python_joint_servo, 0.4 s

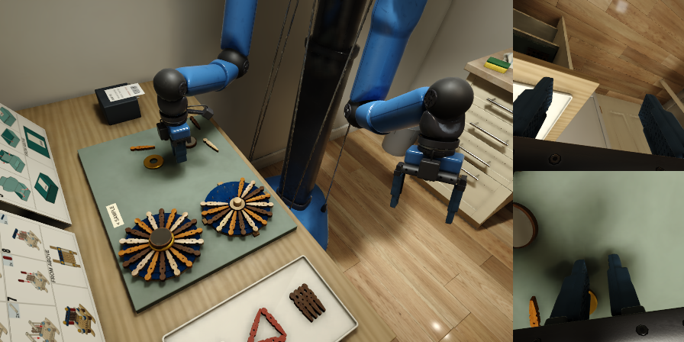R joints -12 5 105 0 -110 36, 454 -137 63, 1 1 -100, 41 91 1, 23. L joints 45 -4 140 0 -112 -45, 325 461 201, 29 29 -91, -4 96 29, 94. Torso joints 723. Base. Camera 873 402 693, -59 -38 -72, -61 79 8
right.servo_j([-0.202, 0.093, 1.839, 0.007, -1.925, 0.626])
right.gripper.move(0.023)
left.servo_j([0.785, -0.078, 2.451, 0.000, -1.955, -0.787])
left.gripper.move(0.094)
torso.move(0.723)
base.move(0.000, 0.000, 0.000)

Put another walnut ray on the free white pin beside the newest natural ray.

right.servo_j([0.032, -0.032, 1.968, 0.000, -1.932, 0.044])
left.servo_j([0.785, -0.077, 2.450, -0.001, -1.955, -0.787])
